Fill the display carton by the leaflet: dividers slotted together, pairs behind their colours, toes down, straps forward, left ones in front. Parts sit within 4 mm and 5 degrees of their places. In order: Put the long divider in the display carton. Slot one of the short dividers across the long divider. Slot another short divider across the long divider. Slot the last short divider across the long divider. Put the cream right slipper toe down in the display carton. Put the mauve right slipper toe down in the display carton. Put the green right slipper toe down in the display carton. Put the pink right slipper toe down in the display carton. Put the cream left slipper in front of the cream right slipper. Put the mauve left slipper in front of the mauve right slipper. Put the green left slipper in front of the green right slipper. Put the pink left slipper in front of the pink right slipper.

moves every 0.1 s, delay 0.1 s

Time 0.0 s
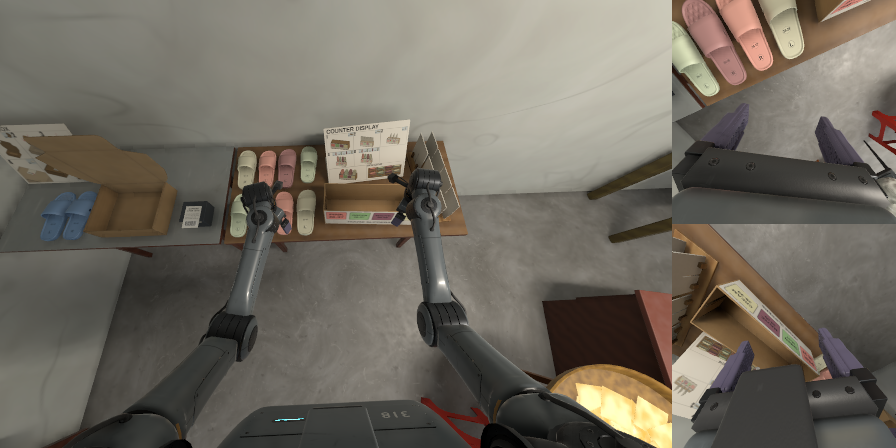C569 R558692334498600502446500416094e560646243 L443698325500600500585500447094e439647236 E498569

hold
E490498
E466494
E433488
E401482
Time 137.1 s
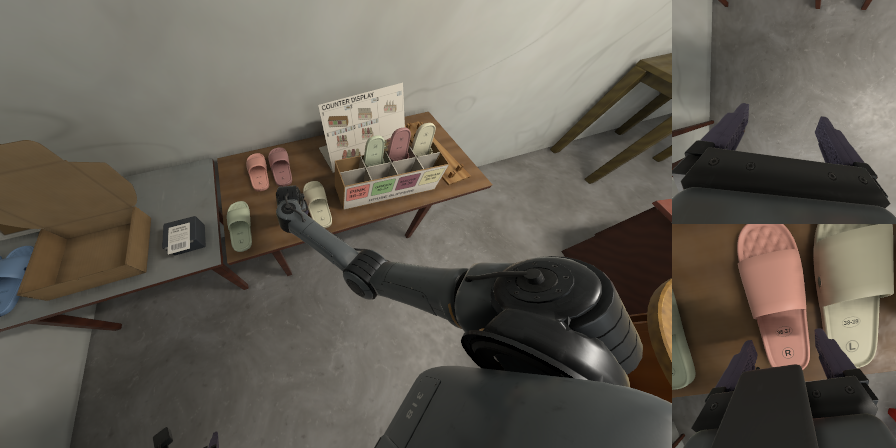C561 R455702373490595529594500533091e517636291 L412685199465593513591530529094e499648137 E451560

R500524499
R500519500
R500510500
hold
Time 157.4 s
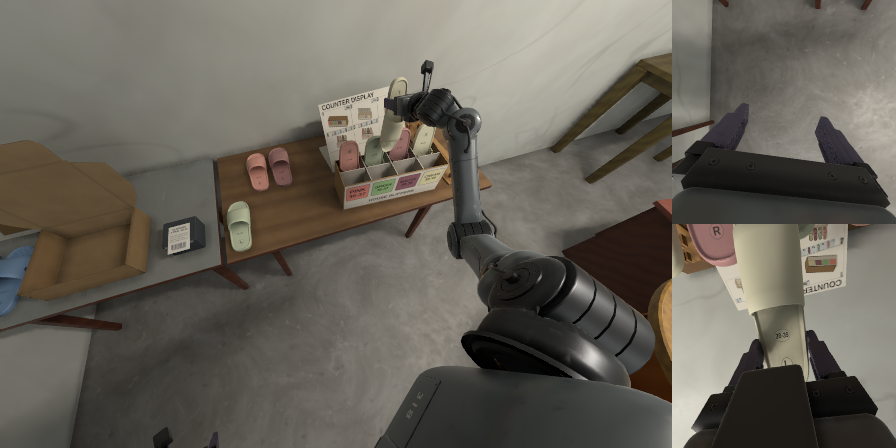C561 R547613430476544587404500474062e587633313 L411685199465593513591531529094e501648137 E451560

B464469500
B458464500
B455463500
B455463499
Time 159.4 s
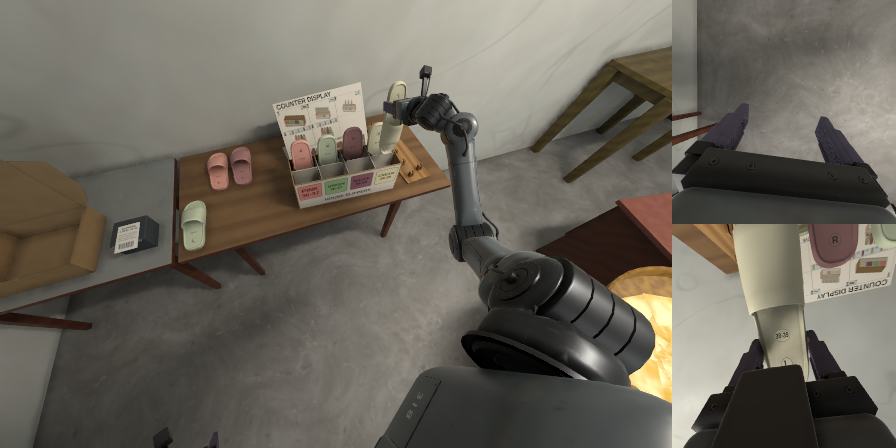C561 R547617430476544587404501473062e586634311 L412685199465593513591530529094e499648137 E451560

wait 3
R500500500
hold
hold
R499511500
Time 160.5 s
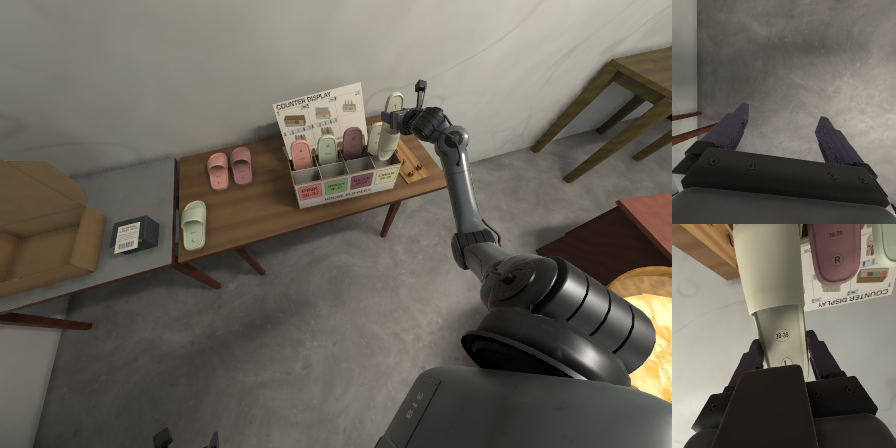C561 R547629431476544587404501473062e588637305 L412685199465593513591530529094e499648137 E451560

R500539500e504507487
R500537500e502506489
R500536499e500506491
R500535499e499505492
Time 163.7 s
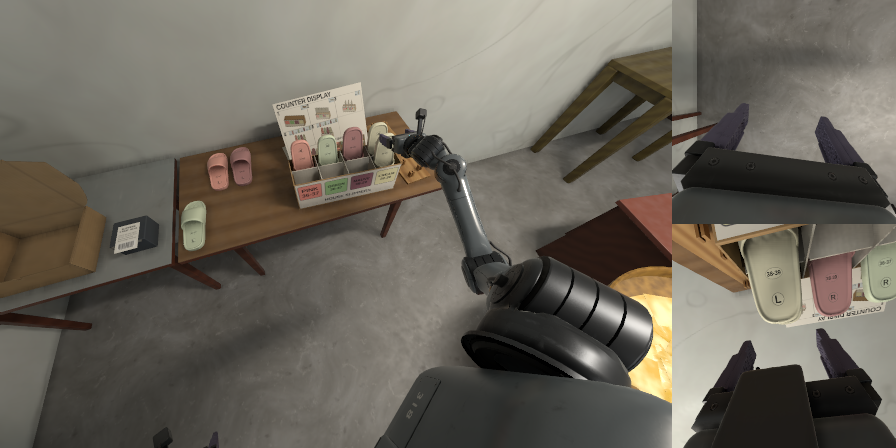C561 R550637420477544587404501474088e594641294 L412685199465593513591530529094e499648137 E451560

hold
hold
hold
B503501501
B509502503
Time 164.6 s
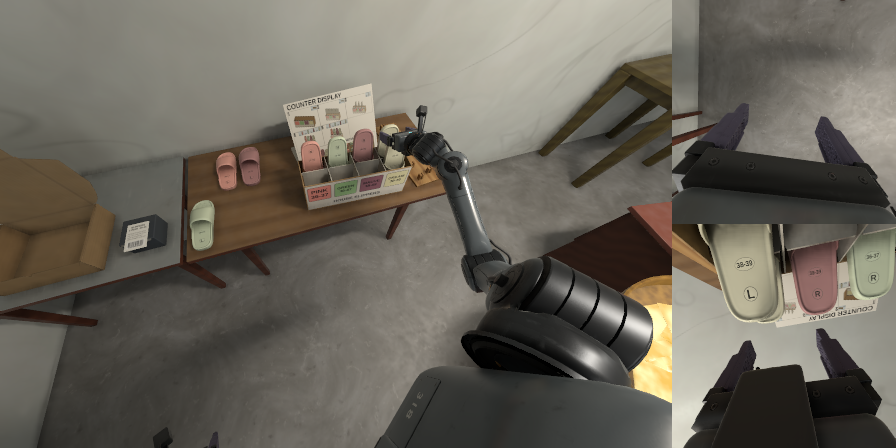C561 R550636420477544587404501474088e593641295 L412685199465593513591530529094e499648137 E451560

B552513520
B557515522
B561516524
R499500500 B563517525
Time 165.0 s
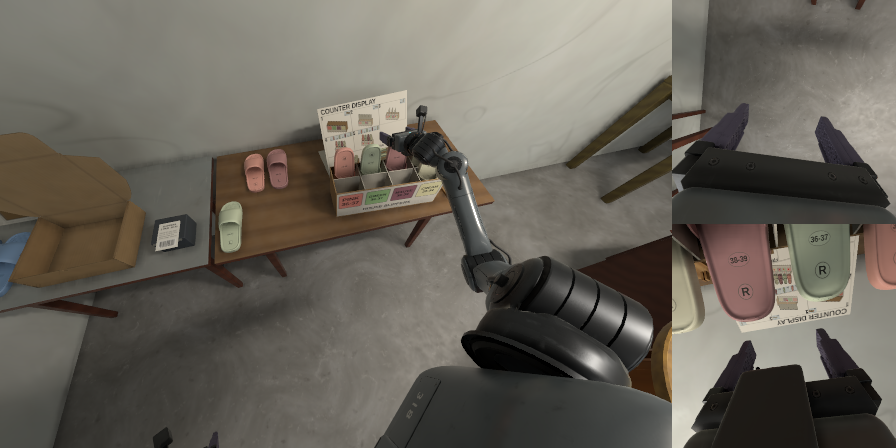C561 R550636420477544587404501474088e593641295 L412685199465593513591530529094e499648137 E451560

B564517525
B565517525
B563516524
B560515523
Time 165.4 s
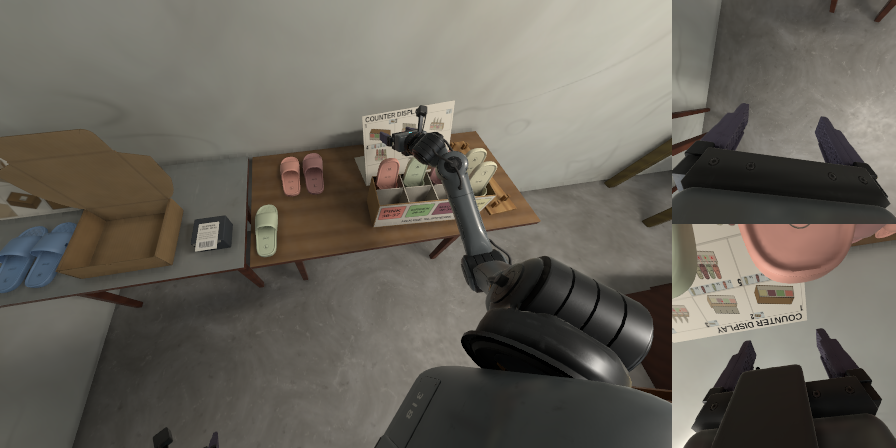C561 R550636420477544587404501474088e594641295 L412685199465593513591530529094e499648137 E451560

B555515522
B549513519
B542511516
B535509513
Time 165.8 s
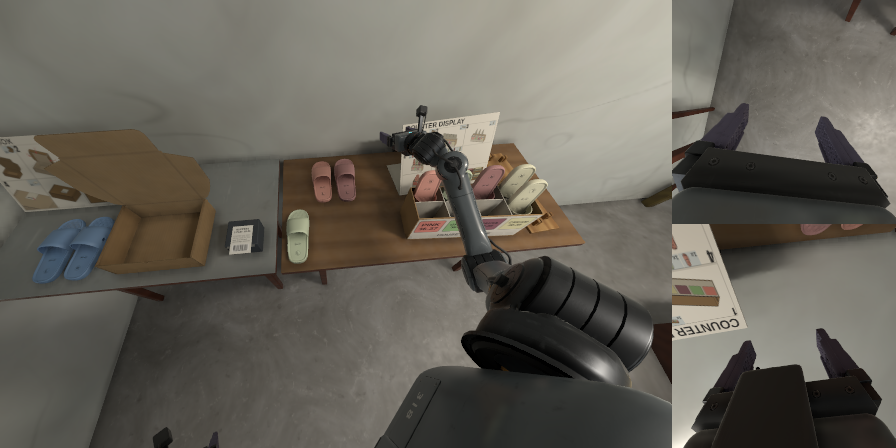C561 R550636420477544587404501474088e594641295 L412685199465593513591530529094e499648137 E451560

B526506510
B516504507
B507502503
hold
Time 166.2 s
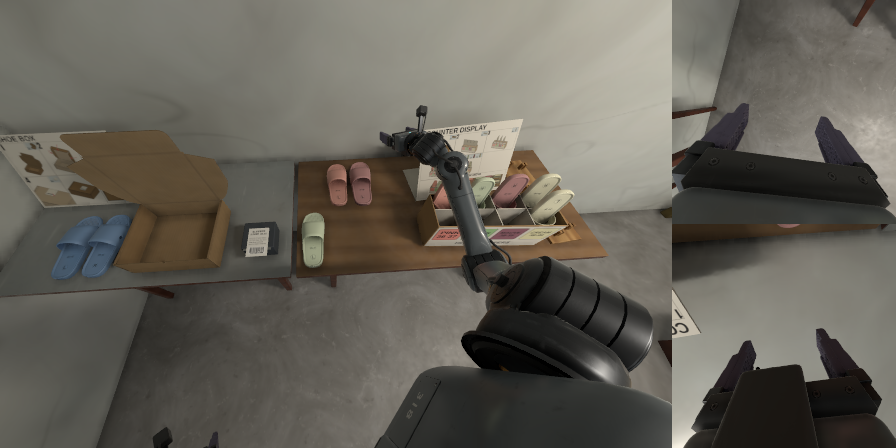C561 R550636420477544587404501474088e594641295 L412685199465593513591530529094e499648137 E451560

hold
hold
hold
hold
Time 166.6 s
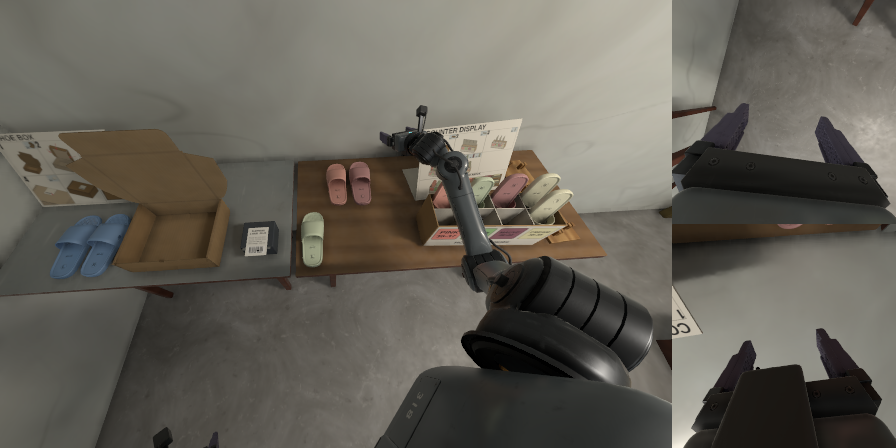C561 R550636420477544587404501474088e594641295 L412685199465593513591530529094e499648137 E451560

hold
R499504498496503506506
R497508496493507512500
R495511496490511517500
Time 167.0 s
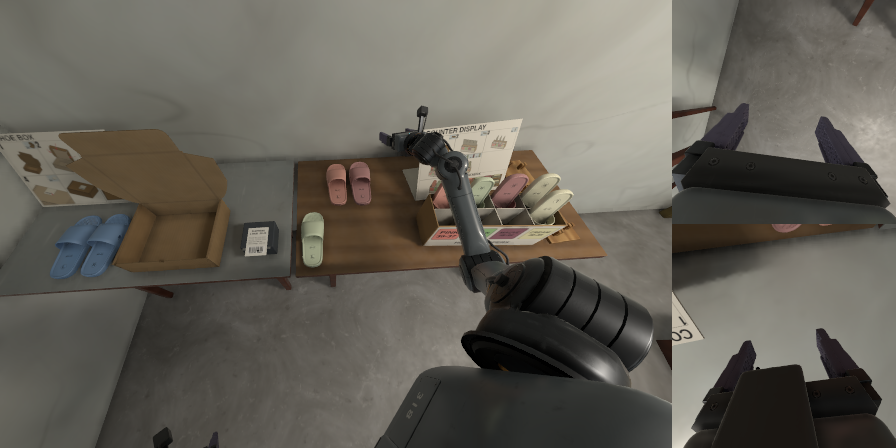C561 R549638419477546585403491479088e590643294 L412685199465593513591530529094e499648137 E451560

R494512496487514521500e466511500
R494512498486516522500e461511501
R494513498487517522500e463508501
R495513498487517521500e466506501
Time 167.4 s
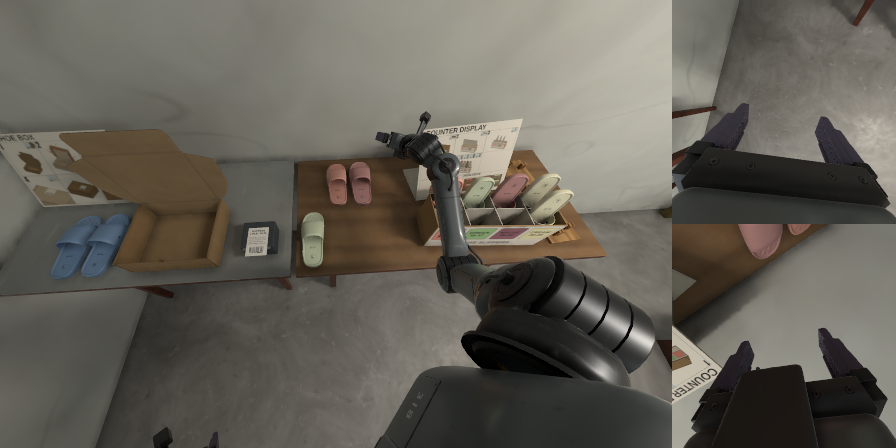C561 R547644418479556580410458506094e575647294 L412685199465593513591530529094e499648137 E451560

R495513498487518520500e467503502
R495513499487519520500
R495512499488519520500
R495512498488519519500
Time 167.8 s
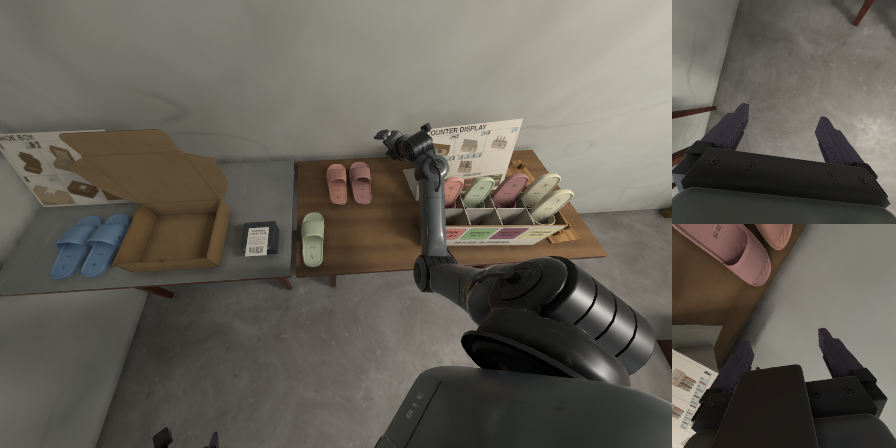C561 R545649417482565574433437539094e561648295 L412685199465593513591530529094e499648137 E451560

R495513498488520518500
R495512498489521518500
R495512498489522518500
R495513498489522517500
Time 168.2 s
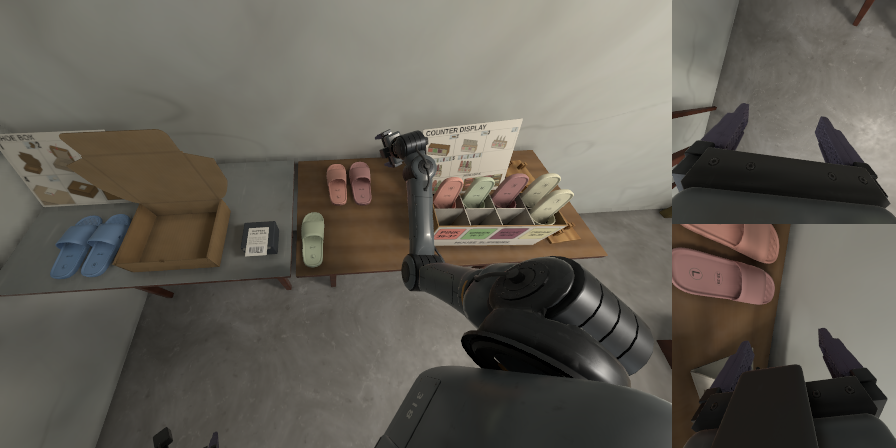C561 R542655416485573567469432567094e555647296 L412685199465593513591530529094e499648137 E451560

R495513498489523516500
R495513498489523516500
R495513498490523515500
R494513498490524514500
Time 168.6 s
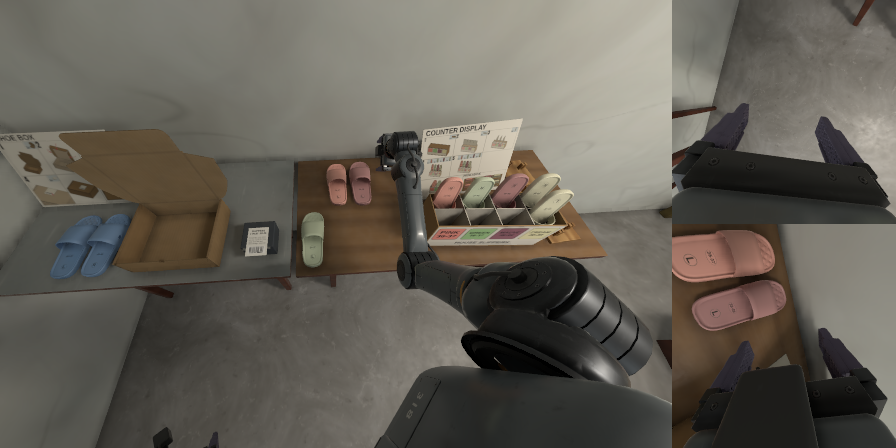C561 R540661416488580559512442581094e552646298 L412685199465593513591530529094e499648137 E451560

R494513498490524514500
R494514498491525514500
R494515498491525513500
R494516498491525512500
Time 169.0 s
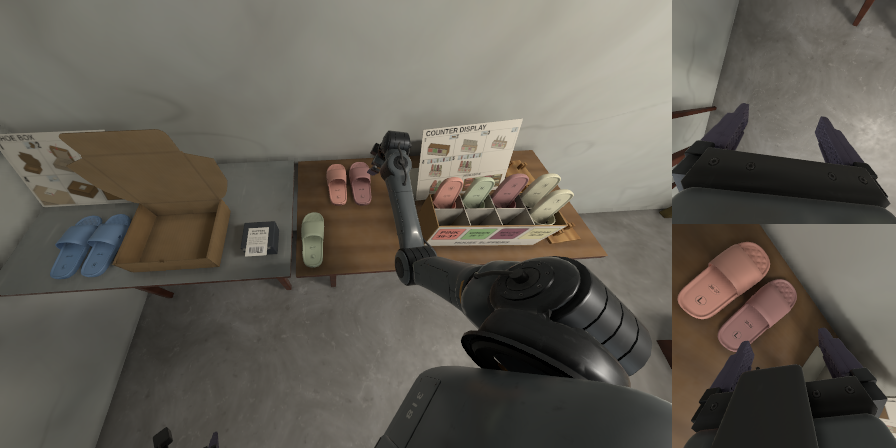C561 R537667415492586551553461575094e551645300 L412685199465593513591530529094e499648137 E451560

R493516498492526512500
R492517498492527511500
R492519497492527511500
R491521497492527510500e486491509
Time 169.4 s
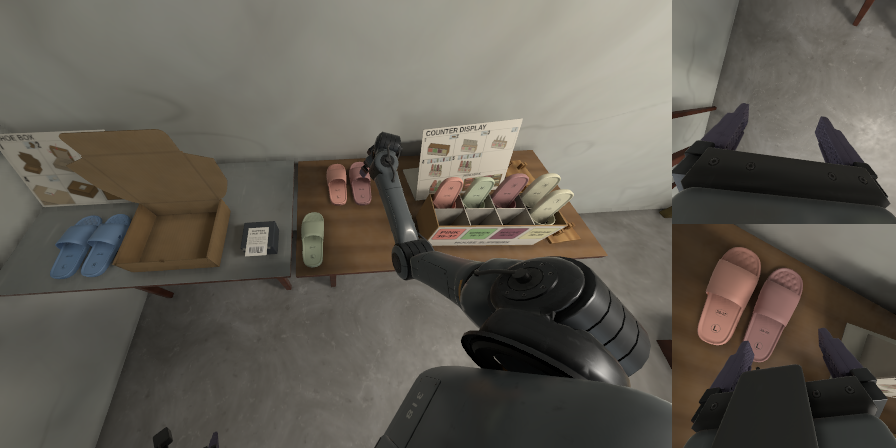C561 R534675414495590542585481550094e548642304 L412685199465593513591530529094e499648137 E451560

R490524497492527510500
R489528498493527509500
R489532497494526508500
R492530498496517505500
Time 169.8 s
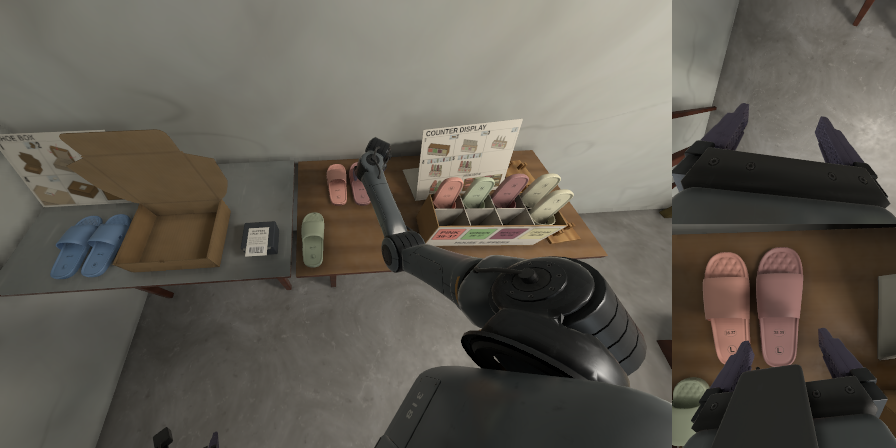C561 R530687413498594534599498512094e540638308 L412685199465593513591530529094e499648137 E451560

R494525499498508502500
R498514500
R500505500
hold
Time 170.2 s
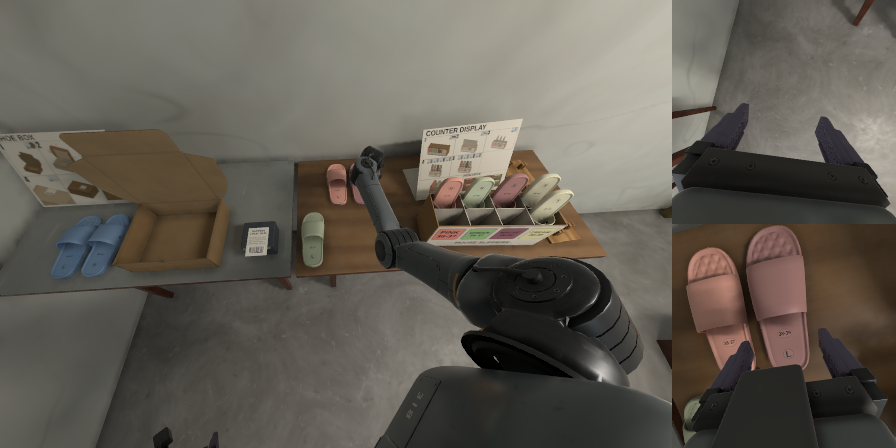C561 R528694412498595532600500505094e538636308 L412685199465593513591530529094e499648137 E451560

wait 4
R500500499
hold
R500500499
hold
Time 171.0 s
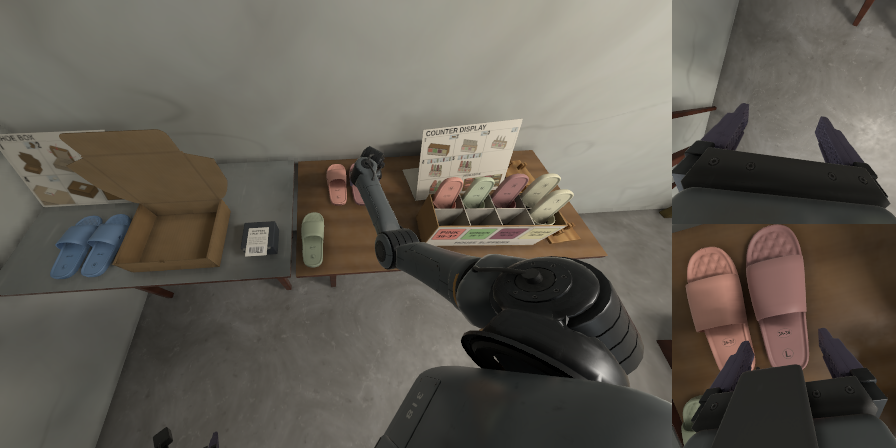C561 R528694412498595532600500505094e538637308 L412685199465593513591530529094e499648137 E451560

hold
R500511501
R500523501
R499527501
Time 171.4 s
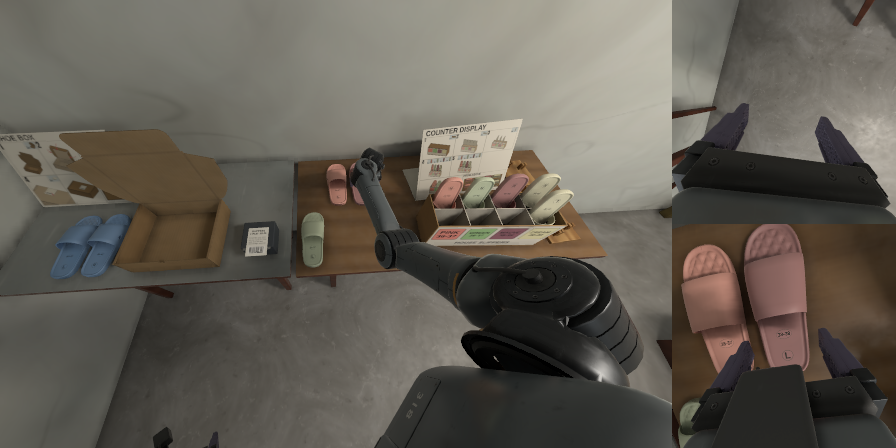C561 R528699412498595532600500505094e537636308 L412685199465593513591530529094e499648137 E451560

R499525501
R499522501
R500518500
R500510499
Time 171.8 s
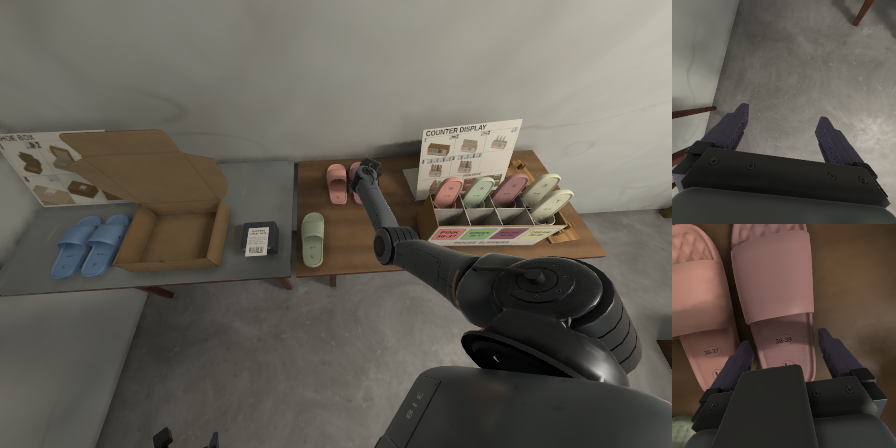C561 R528709413498595532600500505094e537635310 L412685199465593513591530529094e499648137 E451560

R500503500
hold
hold
hold
hold
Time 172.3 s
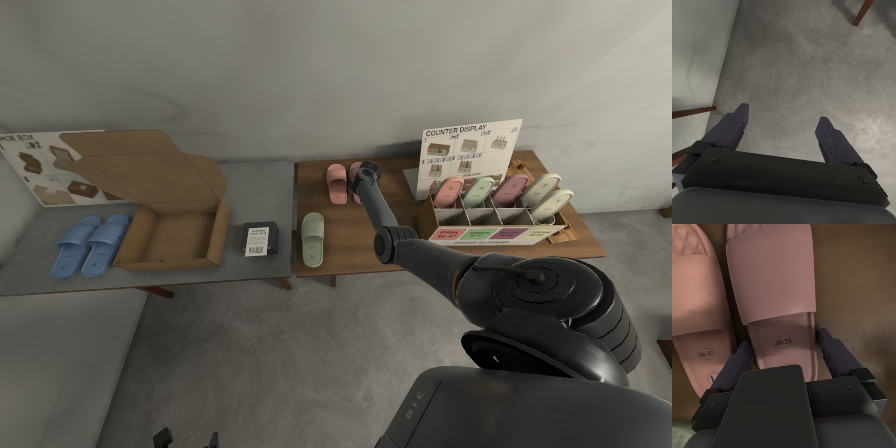C561 R528710413498595532600500505094e537635310 L412685199465593513591530529094e499648137 E451560

R500500500500500500464
hold
hold
hold
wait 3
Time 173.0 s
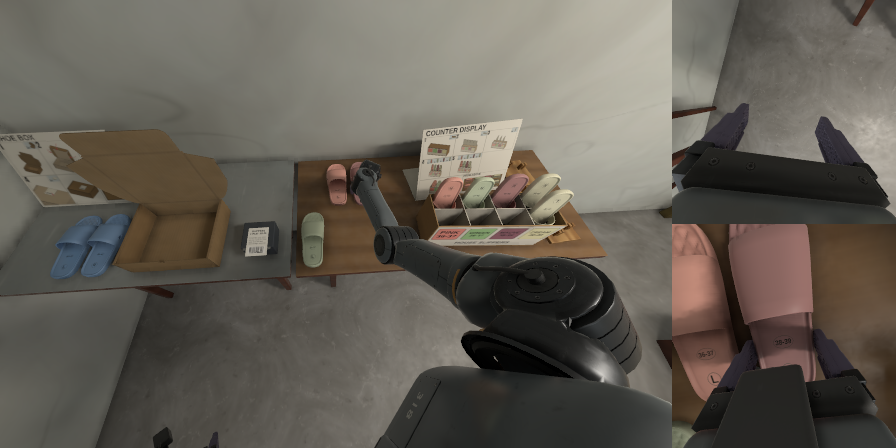C561 R528710413498595532600500505076e537635310 L412685199465593513591530529094e499648137 E451560

hold
R500495499
R500485496
R500476494
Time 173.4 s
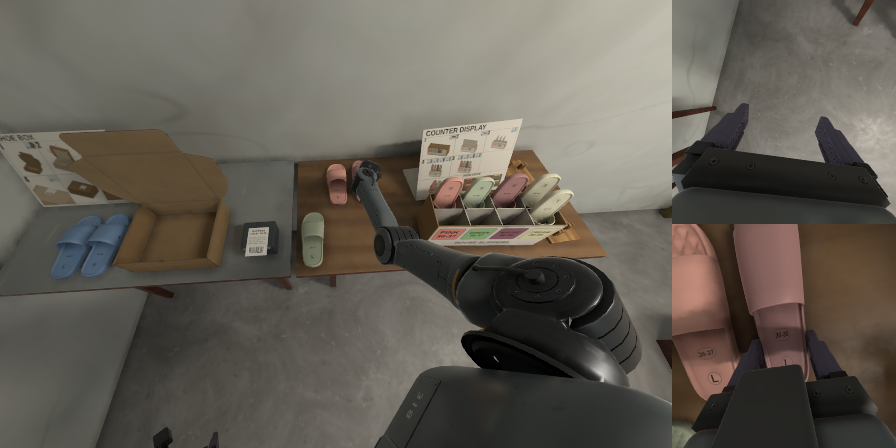C561 R528708412498595532600500505062e537636308 L412685199465593513591530529094e499648137 E451560

R501469494
R500468496
R500473497
R500483498
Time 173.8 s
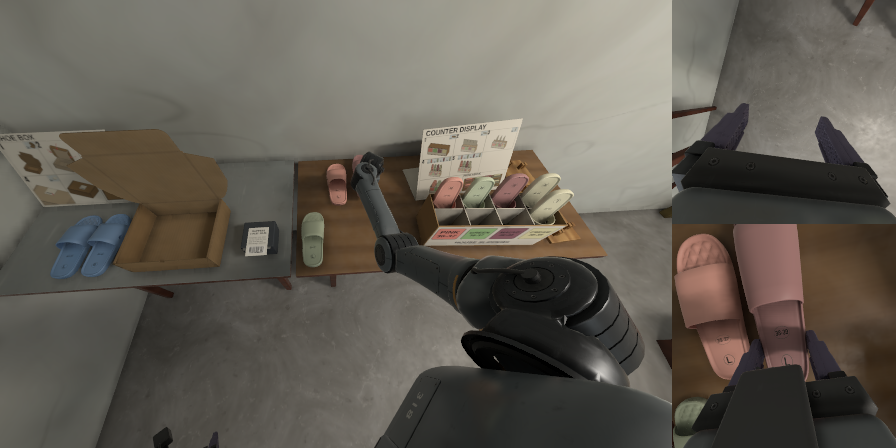C561 R528695410498595532600500506062e538638305 L412685199465593513591530529094e499648137 E451560

R500493499
R500499500
hold
hold
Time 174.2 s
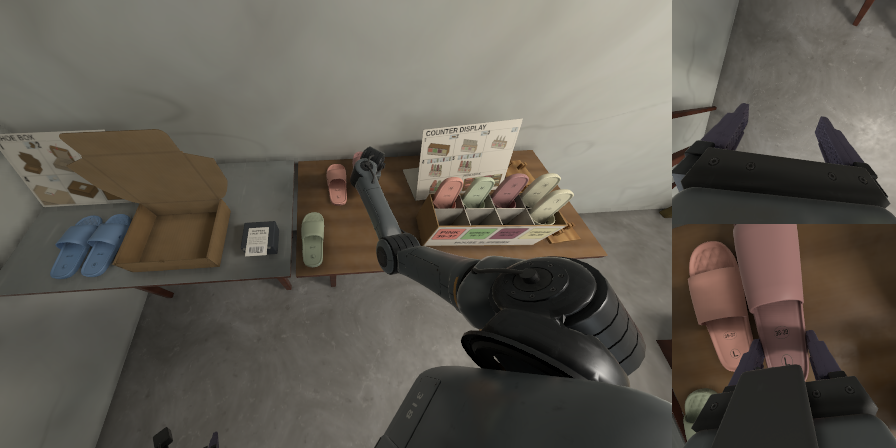C561 R528692409498595532600500505062e539639306 L412685199465593513591530529094e499648137 E451560

R500500500501500500500
hold
hold
R501490502502493498500
R502479504504485496500
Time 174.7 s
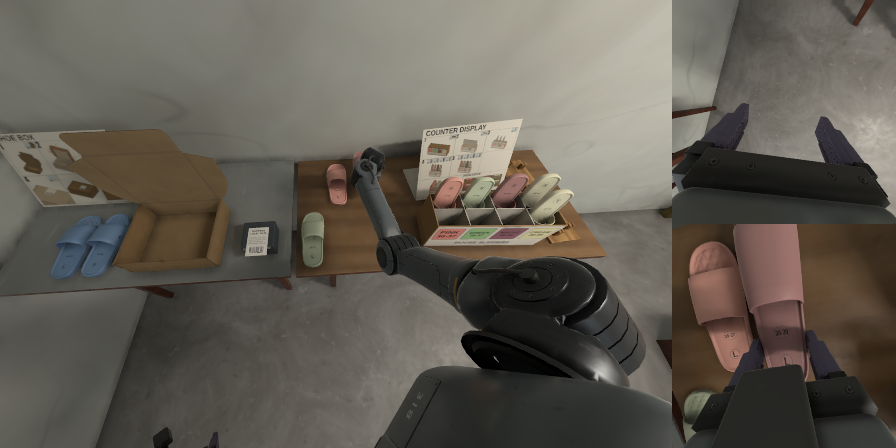C561 R528692409498594533600500507062e539639305 L412685199465593513591530529094e499648137 E451560

R503471506506479494500
R503469506507475492500
R503468506508473490500
R502468506508473490500
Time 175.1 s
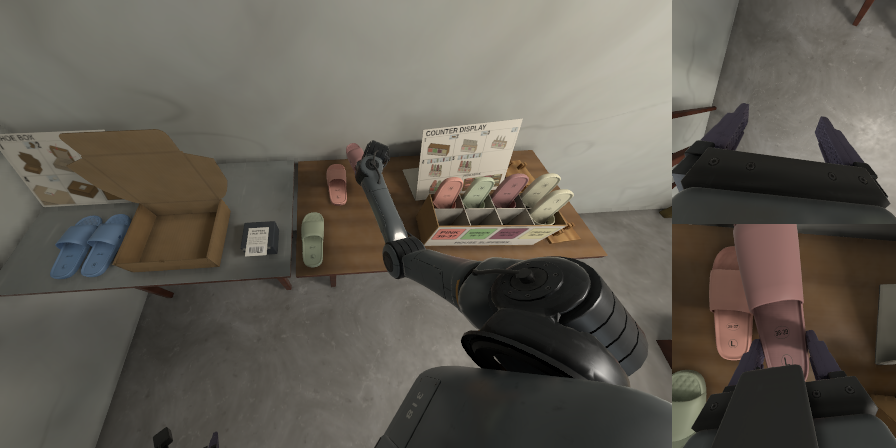C561 R529680411496591540591487539062e546642303 L412685199465593513591530529094e499648137 E451560

R502469506508473489500
R503470506509474489500
R503471506509474488500
R502472505509474488500
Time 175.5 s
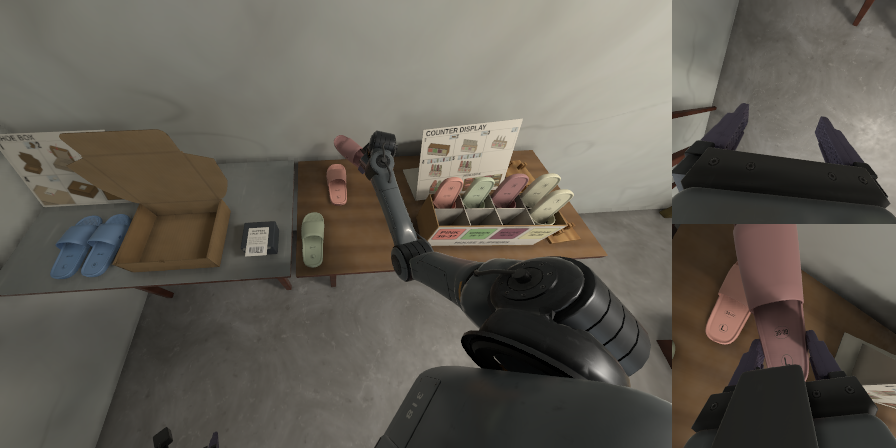C561 R530666414492587549564466569062e550643302 L412685199465593513591530529094e499648137 E451560

R502472506509475487500
R501473505510476486500
R502473505510476486500
R502473505510476486500
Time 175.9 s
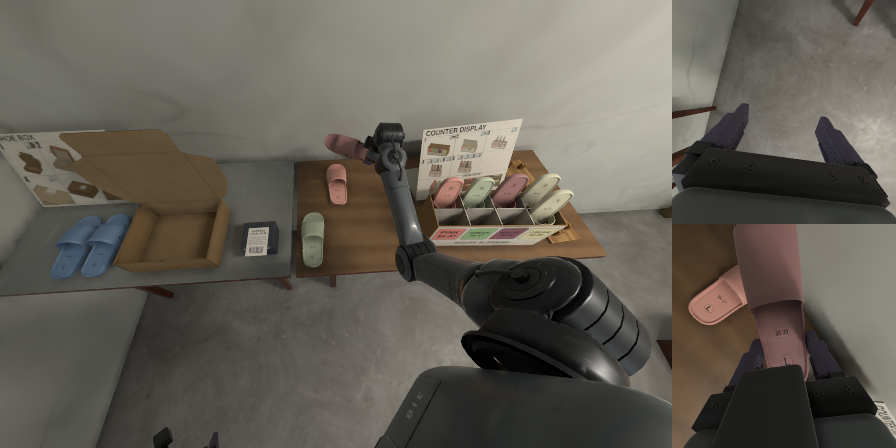C561 R531654416490581558525446580062e553644302 L412685199465593513591530529094e499648137 E451560

R502472506510477485500
R502473506511478484500
R502472505511478484500
R502473504510478483500
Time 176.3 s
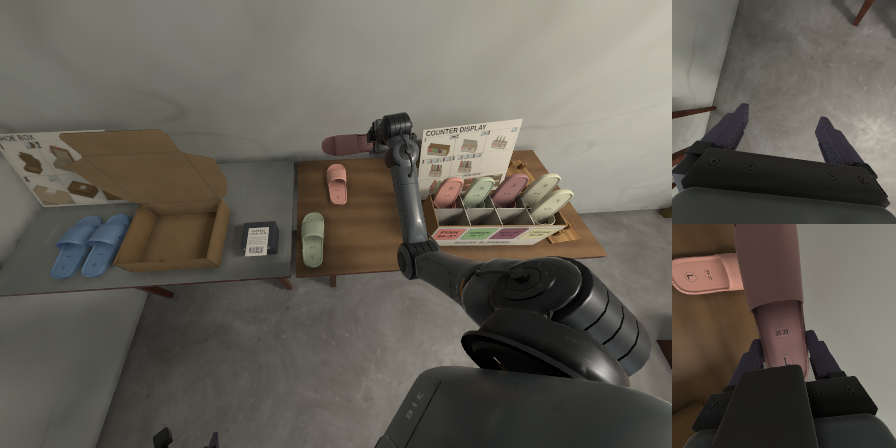C561 R532642418486574566482433572062e553643304 L412685199465593513591530529094e499648137 E451560

R502473505511479482500e496497505
R502473506511479482500e496497505
R501472505511480482500e500495507
R502471505512480481500e502494508
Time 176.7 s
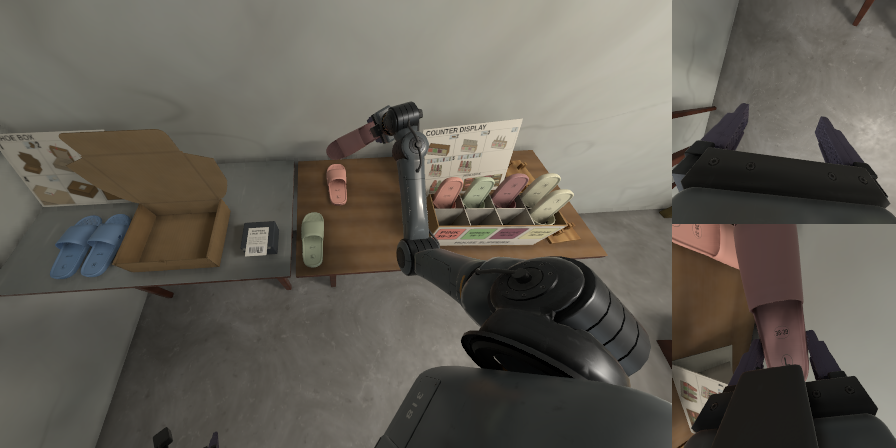C561 R533630421483567572443434549062e553641307 L412685199465593513591530529094e499648137 E451560

R503471505512481481500
R502471505512481481500
R502470505512482480500
R502469505512483479500
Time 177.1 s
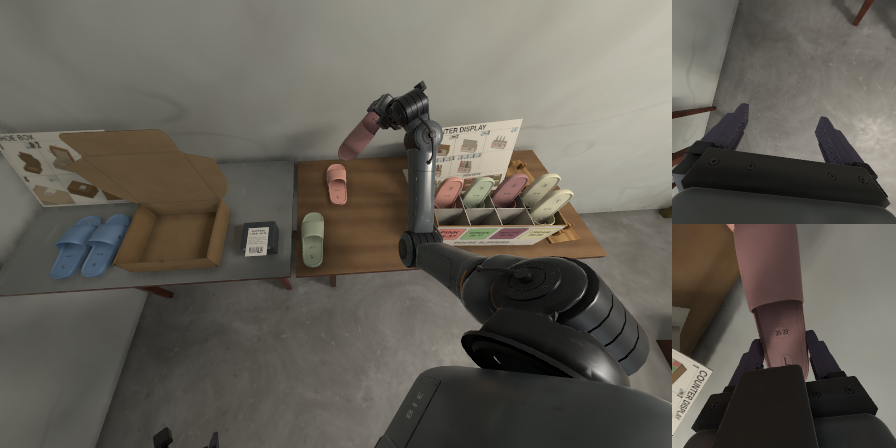C561 R534617423480559578415450516062e555638311 L412685199465593513591530529094e499648137 E451560

R502468505512483479500
R503467505513484479500
R503465506513485479500
R503463506512486480500
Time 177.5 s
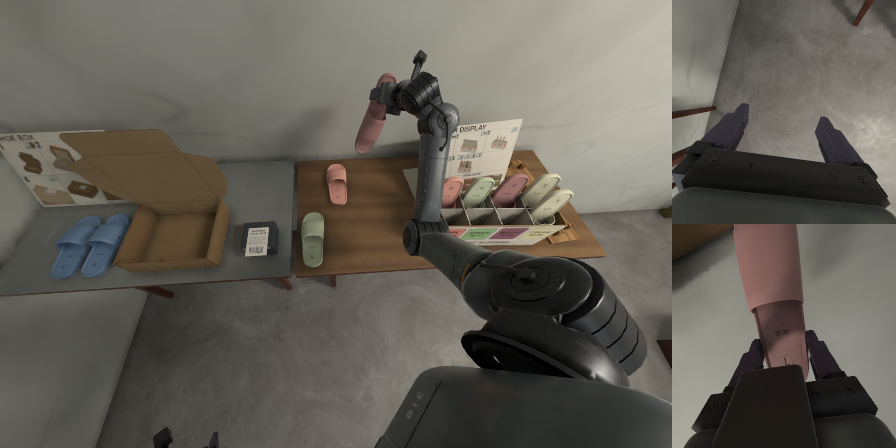C561 R535603425478550584403480486062e559632318 L412685199465593513591530529094e499648137 E451560

R503467505508491486500e496483517
R502474504504496494500
R500486502501498498500
hold
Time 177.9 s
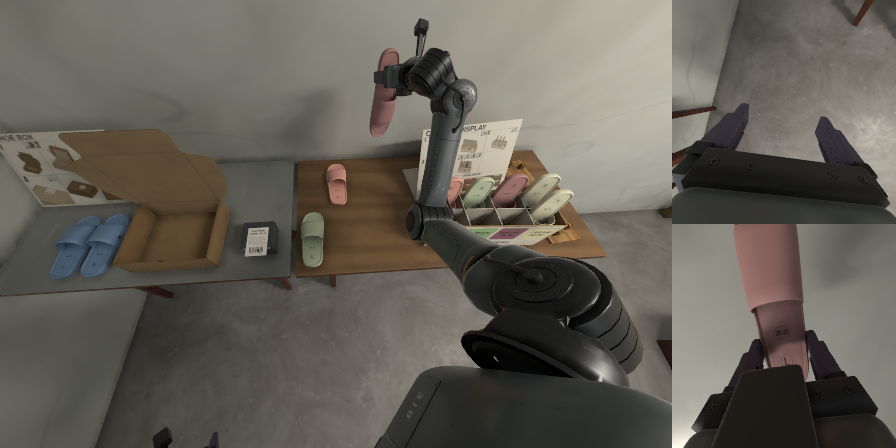C561 R536589427476545586403499474062e556626324 L412685199465593513591530529094e499648137 E451560

R500499500
hold
R500500500 B499500500
B494499498
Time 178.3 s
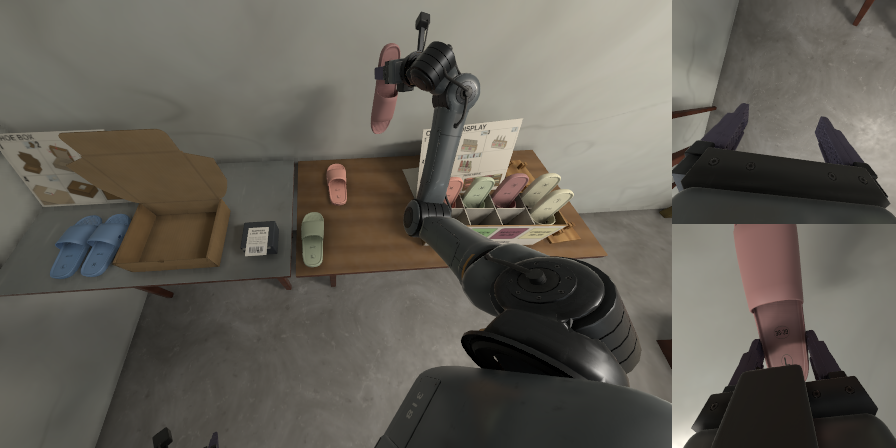C561 R536589427476545586404500473062e556626324 L412685199465593513591530529094e499648137 E451560

B485498494
B474497489
B464496485
B455495482
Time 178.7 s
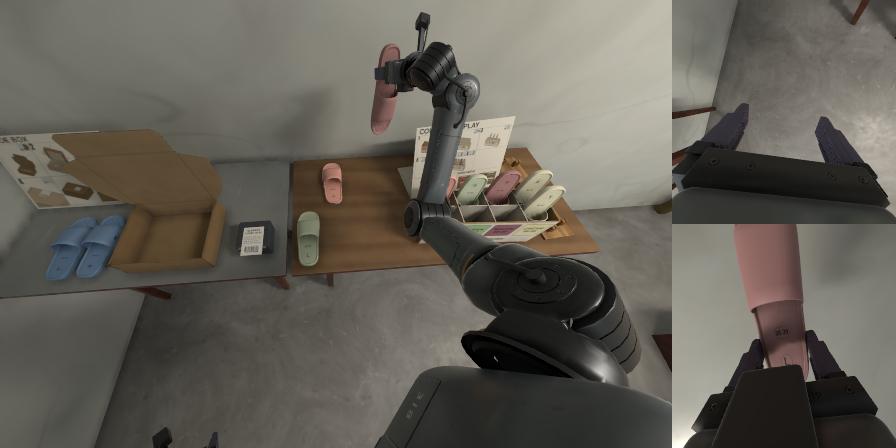C561 R536589427476545586404500474062e559626322 L412685200465593513591530529094e500648135 E451560

B447494479
B441494476
B437493474
B435493474
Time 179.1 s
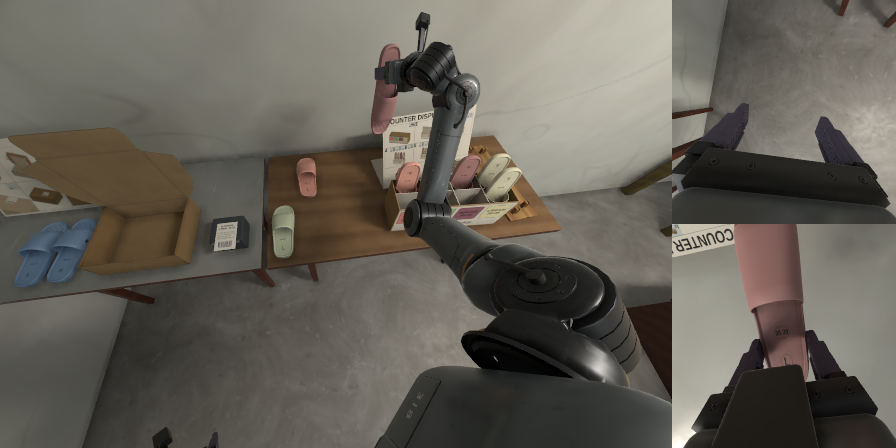C561 R536589427476545586404500473062e560626322 L412685199465593513591530529094e501648135 E451560

B435493474
B436493474
B440494475
B445494477
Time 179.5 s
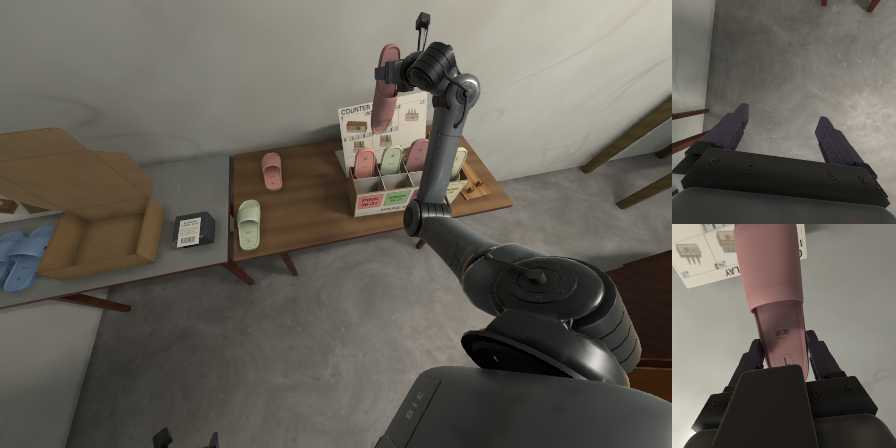C561 R536589427476545586404500473062e559626322 L412685199465593513591530529094e500648135 E451560

B451495480
B459495483
B469496487
B479497491
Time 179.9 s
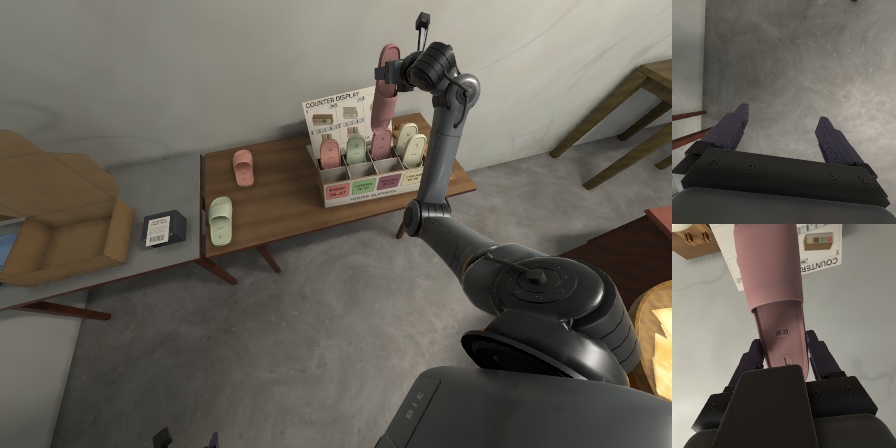C561 R536589427476545586404500473062e557626323 L412685199465593513591530529094e499648136 E451560

B490499496
hold
hold
hold
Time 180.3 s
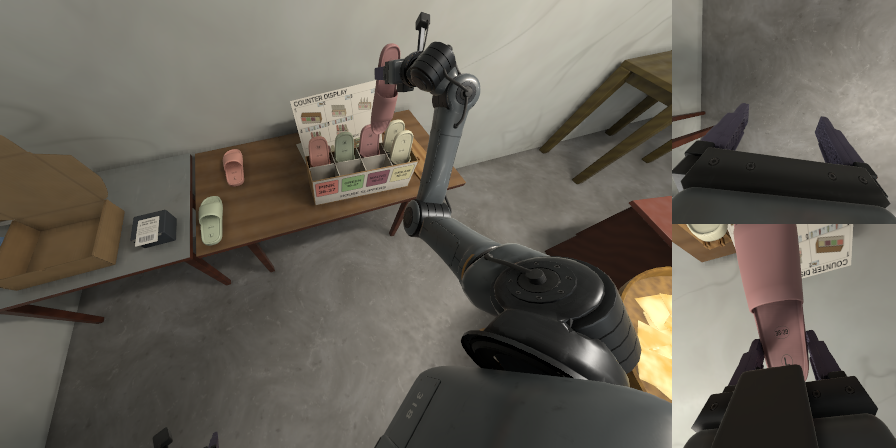C561 R536589427476545586404500473062e556626324 L412685199465593513591530529094e499648137 E451560

hold
hold
hold
R501501500
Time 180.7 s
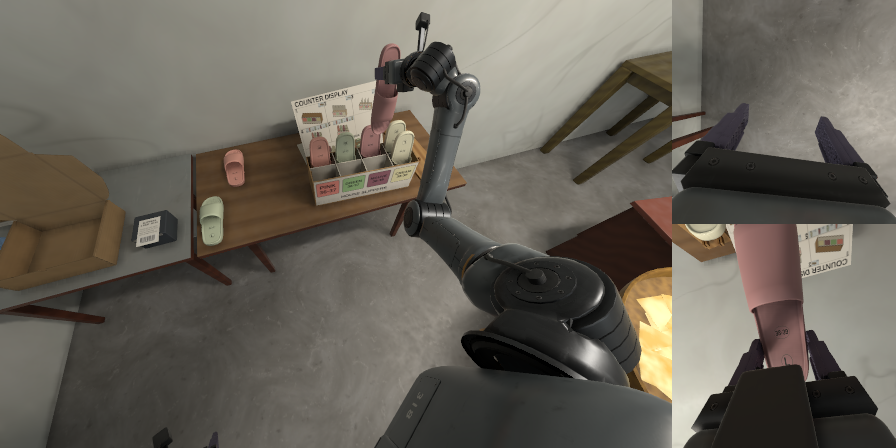C561 R536589427476545586404500473062e556626324 L412685199465593513591530529094e499648137 E451560

R506507498500501500500
R510516496
R509530497500501500500
R505541498e533523476
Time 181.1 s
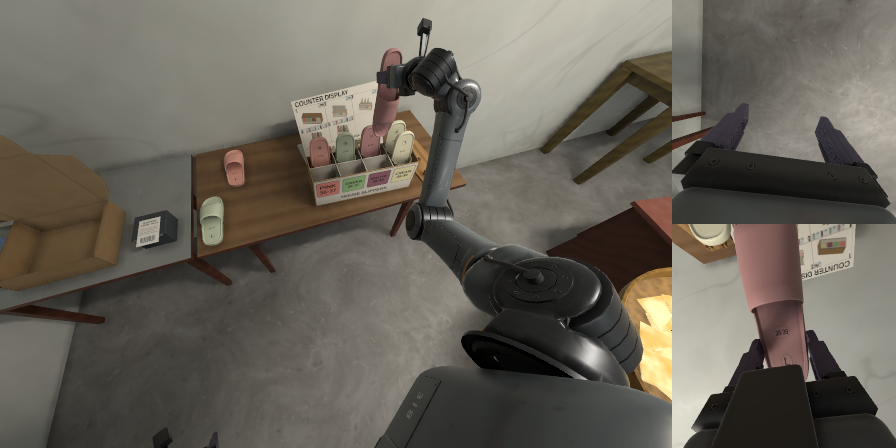C561 R539594426477545586403500474062e562631320 L412685199465593513591530529094e499648137 E451560

R503544499e533522474
R501541500e528517476
R500531500e520511482
R500520500e513507488
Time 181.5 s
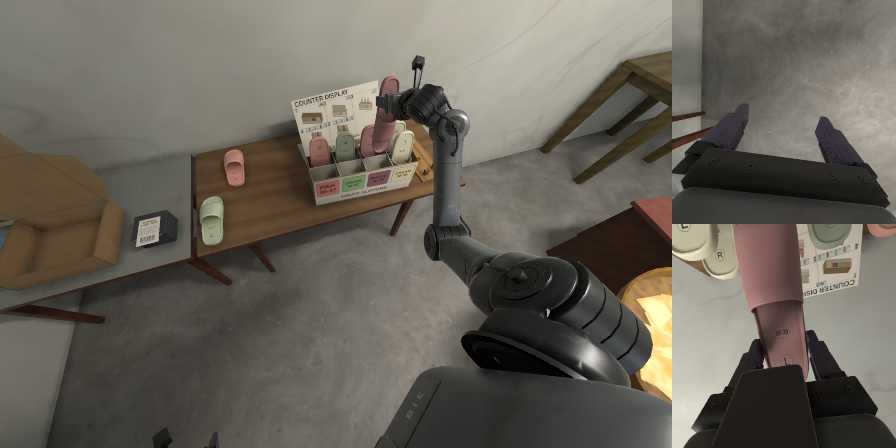C561 R540613426478546586403500475062e574638310 L412685199465593513591530529094e499648137 E451560

R500510500e506504494
hold
hold
hold
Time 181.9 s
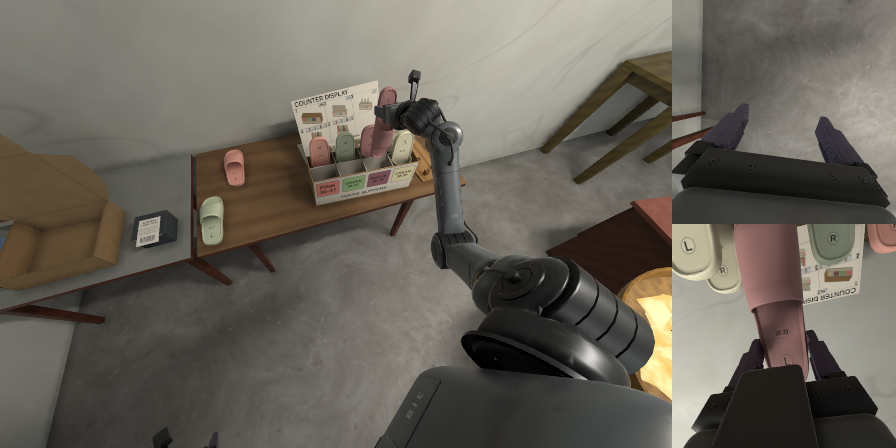C561 R540617426478545586403500475062e575639308 L412685199465593513591530529094e499648137 E451560

hold
hold
hold
R499500501
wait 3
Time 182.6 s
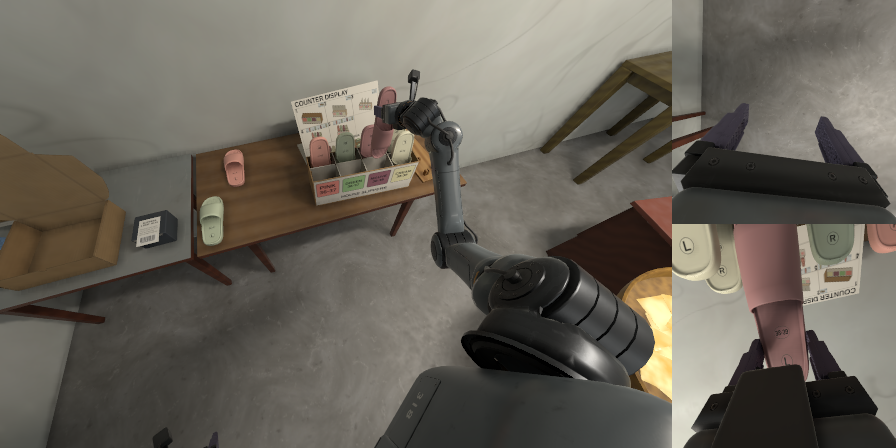C561 R539617426478545586403500475062e575639309 L412685199465593513591530529094e499648137 E451560

R499511500
R499524500
R499534500e514508484
R500539500e512508483
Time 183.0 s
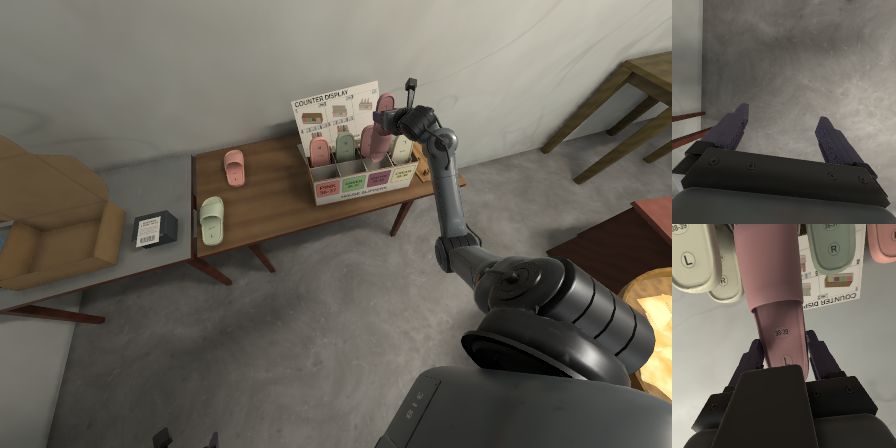C561 R539626426478545586403500475062e579641305 L412685199465593513591530529094e499648137 E451560

R500541500e511507483
R500539499e509506485
R500538499e507505487
R499536500e504505489
